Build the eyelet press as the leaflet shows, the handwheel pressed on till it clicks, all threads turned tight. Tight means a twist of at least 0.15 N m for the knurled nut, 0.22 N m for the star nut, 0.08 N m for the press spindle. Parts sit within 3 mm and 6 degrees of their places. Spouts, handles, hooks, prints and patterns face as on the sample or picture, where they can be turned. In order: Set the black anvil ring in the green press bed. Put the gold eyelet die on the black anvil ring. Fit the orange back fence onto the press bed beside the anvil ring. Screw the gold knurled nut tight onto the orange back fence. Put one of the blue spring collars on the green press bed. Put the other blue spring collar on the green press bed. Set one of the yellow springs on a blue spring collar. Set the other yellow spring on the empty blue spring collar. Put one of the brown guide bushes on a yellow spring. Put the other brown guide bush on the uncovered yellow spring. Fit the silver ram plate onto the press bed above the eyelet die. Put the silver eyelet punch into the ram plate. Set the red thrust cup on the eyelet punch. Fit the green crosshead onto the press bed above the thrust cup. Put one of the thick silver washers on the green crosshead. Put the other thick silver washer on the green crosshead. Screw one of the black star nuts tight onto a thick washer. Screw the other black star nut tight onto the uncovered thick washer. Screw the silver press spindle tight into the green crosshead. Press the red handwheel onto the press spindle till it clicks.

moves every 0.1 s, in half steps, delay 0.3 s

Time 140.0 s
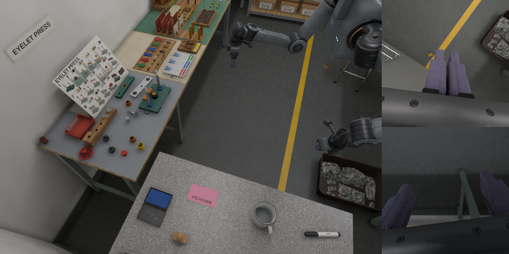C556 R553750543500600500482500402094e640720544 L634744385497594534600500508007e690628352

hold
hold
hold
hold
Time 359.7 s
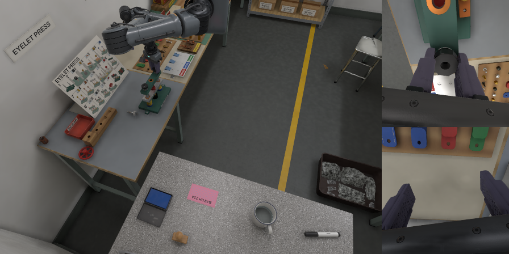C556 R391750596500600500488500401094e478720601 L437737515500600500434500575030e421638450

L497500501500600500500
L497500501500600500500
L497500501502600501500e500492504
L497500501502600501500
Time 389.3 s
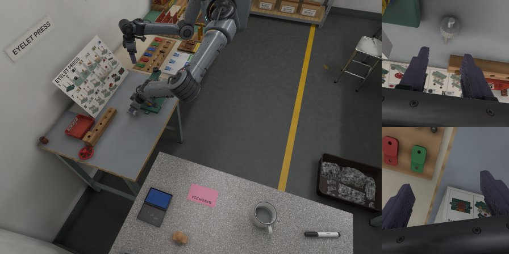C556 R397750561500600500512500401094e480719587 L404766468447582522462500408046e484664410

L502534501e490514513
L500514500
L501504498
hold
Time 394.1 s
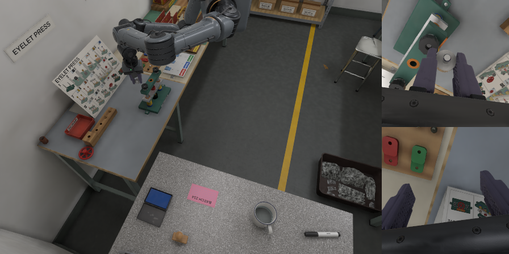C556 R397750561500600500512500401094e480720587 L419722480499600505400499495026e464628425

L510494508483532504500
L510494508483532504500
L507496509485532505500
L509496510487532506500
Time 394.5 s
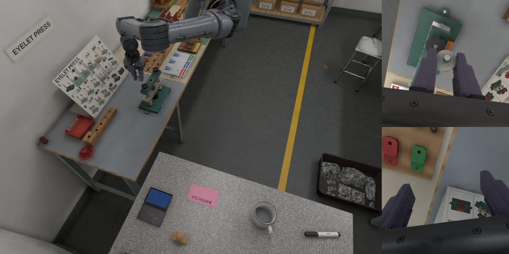C556 R397750561500600500512500401094e480719587 L421720482498600493402500520026e460620433

L509496510487532506500
L507496509486532507500
L506496511486532509500
L506494511486532509500
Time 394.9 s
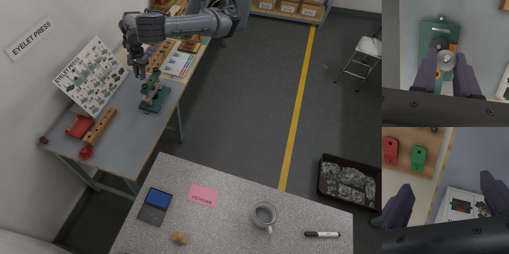C556 R397750561500600500512500401094e480719587 L423720484491598483410500544026e458618438

L506494511487532510500e494480526
L506496511489532511500e496484520
L506496513489532511500e496482522
L506494513489532511500e498468532
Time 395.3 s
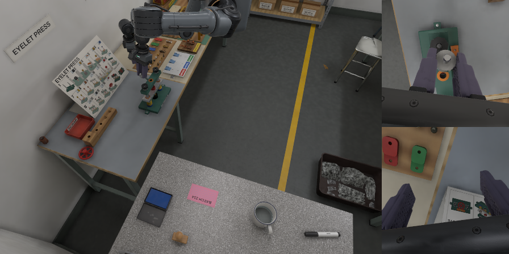C556 R397750561500600500512500401094e480719587 L425719486479595476424500565026e456615444

L506494513490534513500e499470530
L506494513492532514500e499484519
L506494513492532514500e499492514
L506496513492532514500
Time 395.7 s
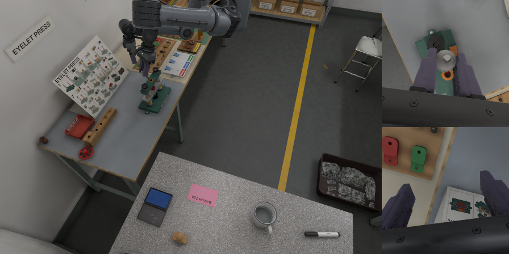C556 R397750561500600500512500401094e480719587 L426718489465590475442500582026e455609450

L507496516494532515500
L507494516496532516500
L507494516497532514500e499514491
L508494518497532514500e498520482
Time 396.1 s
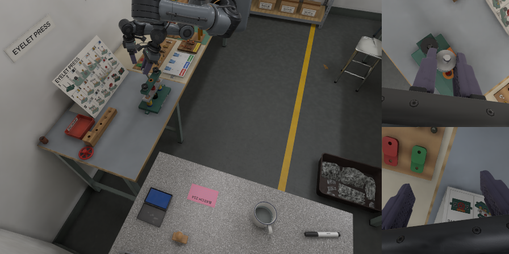C556 R397750561500600500512500401094e480719587 L427717492449584481465500594026e455608452

L508494518498532516500e501516481
L506500517500532517500
L507516516501528513500e504548452
L506530513500522511500e509572435
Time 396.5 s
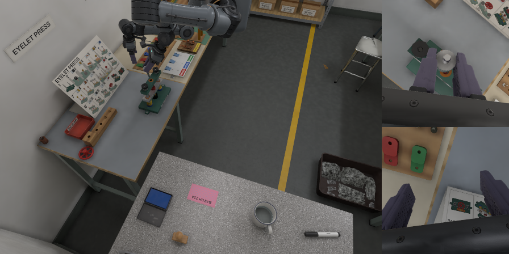C556 R397750561500600500512500401094e480719587 L429715496437577493489500599026e454611449

L504534506500514506500e512576438
L502528501500506504500e513562451
L500516500e507538472
L500506500500500500500
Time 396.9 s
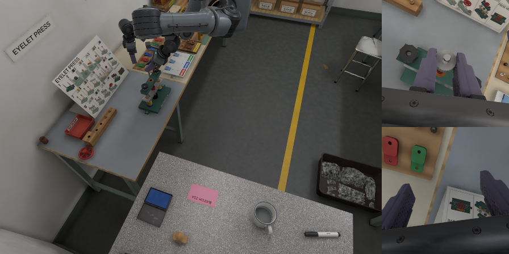C556 R397750561500600500512500401094e480719587 L430720499430571506508500600026e456625438

hold
hold
hold
L500504500
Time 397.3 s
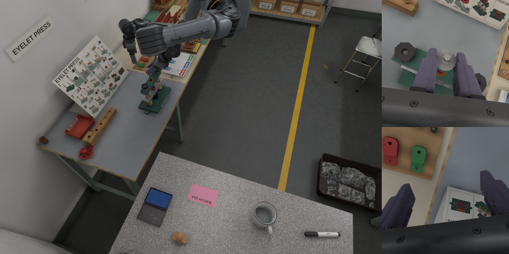C556 R397750561500600500512500401094e480719587 L430723499429570507510500600026e457629434

L500508500e504518489
L500510500e511526483
L500510500e509526482
L500510500e510522487
L500510500
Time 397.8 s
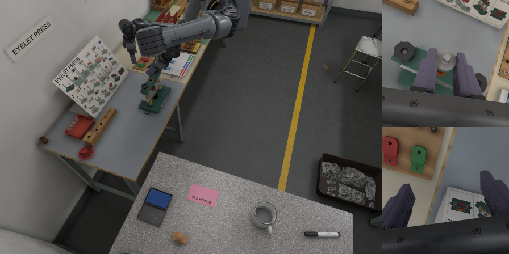C556 R397750561500600500512500401094e480719587 L430724499429570507509500600026e458633432

L500512500
L500510500
L500510500
L500510500
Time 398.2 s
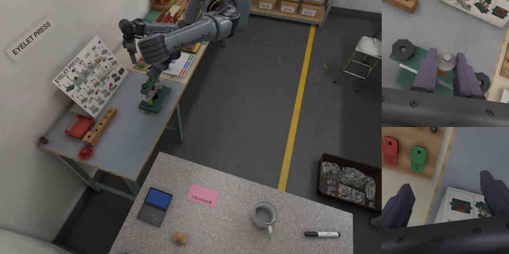C556 R397750561500600500512500401094e480719587 L430727499429570507510500600026e459636430

L502512501
L502512501e506512491
L500510500e510516485
L498508499e511514487
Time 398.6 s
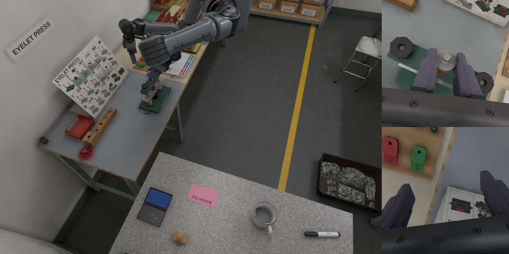C556 R397750561500600500512500401094e480719587 L430729499429570507509500600026e459637430

L500510500e508512490
L500510500e503506493
L500510500
L502510501
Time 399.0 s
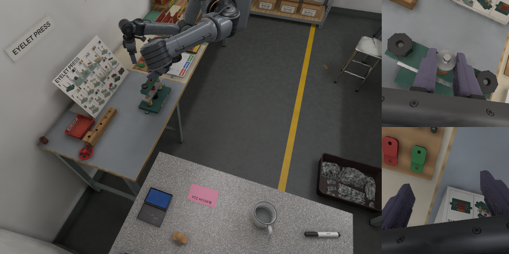C556 R397750561500600500512500401094e480719587 L430732499429570507509500600026e461641427

L502510501
L500510500e500502500
L498510499e503504497
L500512500e503508497
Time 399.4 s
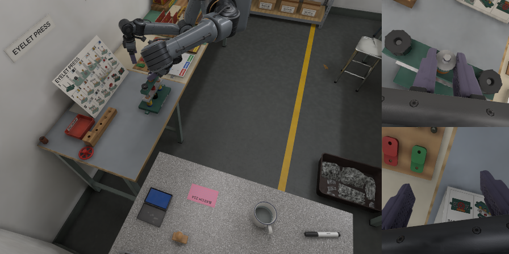C556 R397750561500600500512500401094e480719587 L430734499429570507509500600026e460641428

L499500502e499502502
Le496500505
hold
hold
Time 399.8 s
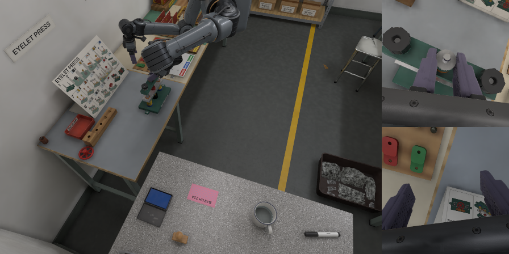C556 R397750561500600500512500401094e480719587 L430735499429570507510500600026e461642427

hold
hold
L499500502500502500514
hold
hold
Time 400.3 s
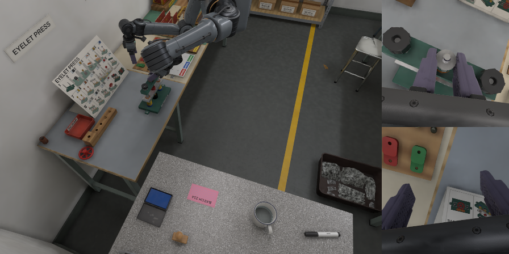C556 R397750561500600500512500401094e480719587 L430735499429570507509500600026e461641427

hold
hold
L500502500500500496500
L500504500499500491500e513528484
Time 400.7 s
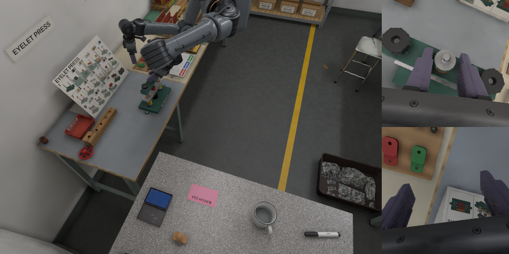C556 R397750561500600500512500401094e480719587 L430735499429570507510500599040e460640428

L500504500498500482500
L500502500498500473500
L499500497497500471500
L499500497495498468500
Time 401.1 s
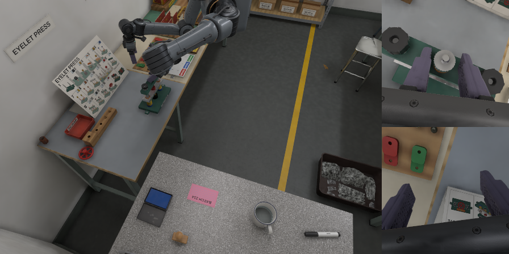C556 R397750561500600500512500401094e480719587 L430736499434575507510500599040e462644426

L503500499496498466500
L502500501496500466500
L500500500495500468500
L502500501497500469500
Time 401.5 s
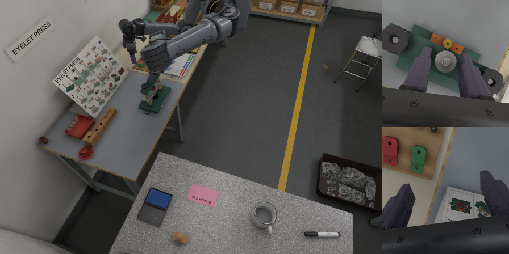C556 R397750561500600500512500401094e480719587 L430736499454589505510500600040e460640429

L502500501498500467500
L503502499496500466500
L502500501497500471500
L502500501499500476500
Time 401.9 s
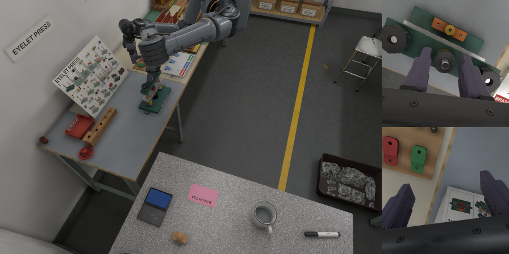C556 R397750561500600500512500401094e480719587 L431736499478597502510500600040e458637432

L503500499499500480500
L502502501499500487500
L502502501498500493500
hold
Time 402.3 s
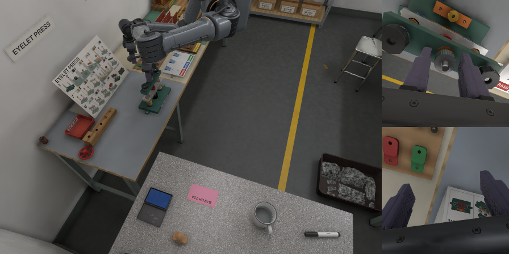C556 R397750561500600500512500401094e480719587 L431736499497600501510500600040e455637435

L500500500
L500500500500500500481
hold
hold
hold
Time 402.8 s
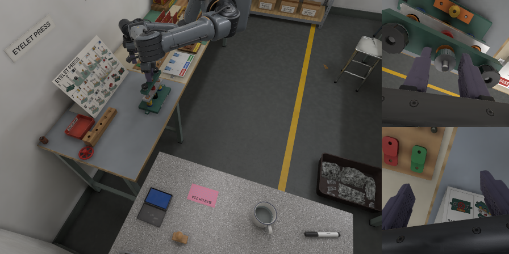C556 R397750561500600500512500401094e480719587 L431736499500600500509500600040e455637436

hold
hold
hold
hold
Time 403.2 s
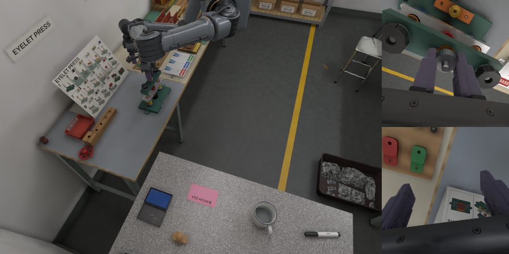C556 R397750561500600500512500401094e480719587 L431736499500600500509500600026e455637436

L499500502500544500490
L499500502500586500500e496476509
L499500502500598500500
L499500502500600500500
L499500502500602500500
L499500502500600500500
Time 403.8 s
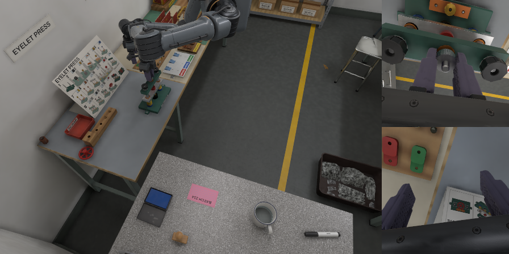C556 R397750561500600500512500401094e480719587 L431736499500600500549500587026e454634438

L499500502500600500500
L499500502500600500500e497476512
L501500503500600500500
L501502503500600500500
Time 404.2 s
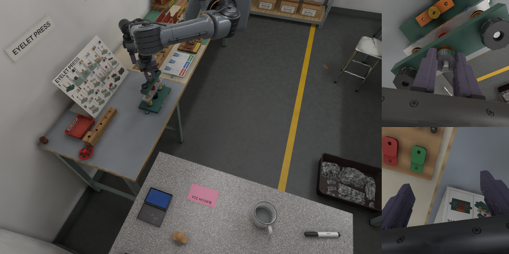C556 R397750561500600500512500401094e480719587 L431736498500600500596500529026e454630439

L501502503500600500500
L501502503500596500511e498474516
L501502503500570500500
L501502503500532500500
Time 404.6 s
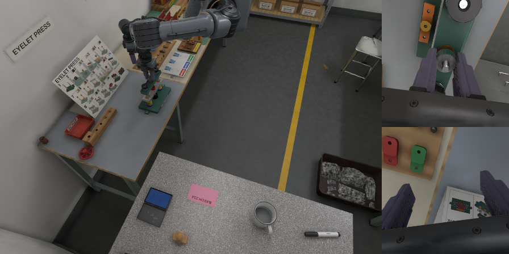C556 R397750561500600500512500401094e480719587 L431737499500600500589500454026e453626442

L500500500500472500500
L499498497500418500500
L501500498500394500500
L500502500500390500500
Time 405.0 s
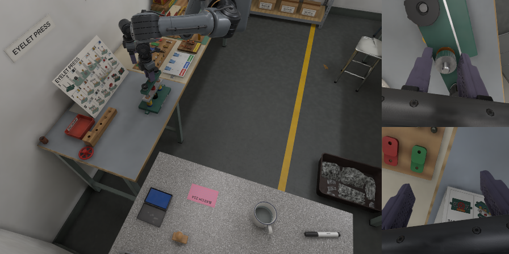C556 R397750561500600500512500401094e480719587 L431737499500600500565500424037e453623443

L500500500500390500500
L500500500500390500500e501518492
L500500500500390500500
L500500500500392500500
